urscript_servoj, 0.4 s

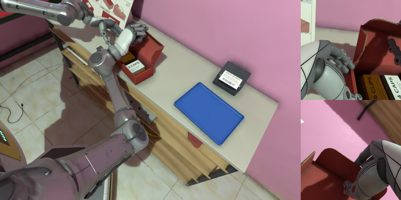R joints 43 7 -60 76 -68 -77 95, 714 55 906, 93 -17 -33, 32 -6 95, 7, tips 17 40 131, 16 79 134, 7 47 77, -11 43 69. L joints 45 64 -57 110 71 -29 71, 653 170 831, -12 -76 -63, -99 5 13, 54, tips 13 -16 134, 25 -86 135, 7 -87 135, -12 -86 131. Torso joints 617. Base. Camera 230 -359 1372, 45 30 -84, 66 -75 9
servoj([0.7541, 0.1164, -1.0490, 1.3205, -1.1873, -1.3410, 1.6551]) # right
rq_move(237) # right
set_thumb([0.017, 0.040, 0.131]) # right
set_index([0.016, 0.079, 0.134]) # right
set_middle([0.007, 0.047, 0.077]) # right
set_ring([-0.011, 0.043, 0.069]) # right
servoj([0.7838, 1.1194, -0.9941, 1.9225, 1.2424, -0.5081, 1.2423]) # left
rq_move(121) # left
set_thumb([0.013, -0.016, 0.134]) # left
set_index([0.025, -0.086, 0.135]) # left
set_middle([0.007, -0.087, 0.135]) # left
set_ring([-0.012, -0.086, 0.131]) # left
set_torso([0.617])
set_base([0.000, 0.000, 0.0000])

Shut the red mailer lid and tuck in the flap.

servoj([0.7532, 0.1203, -1.0805, 1.2381, -1.2558, -1.3416, 1.7623]) # right
rq_move(192) # right
set_thumb([0.014, 0.022, 0.134]) # right
set_index([0.016, 0.082, 0.136]) # right
set_middle([0.007, 0.047, 0.079]) # right
set_ring([-0.011, 0.043, 0.071]) # right
servoj([0.7744, 1.1093, -1.0006, 1.9158, 1.2245, -0.5034, 1.2378]) # left
rq_move(125) # left
set_thumb([0.013, -0.018, 0.134]) # left
set_index([0.023, -0.089, 0.135]) # left
set_middle([0.008, -0.086, 0.136]) # left
set_torso([0.615])
set_base([0.000, 0.000, -0.0001])
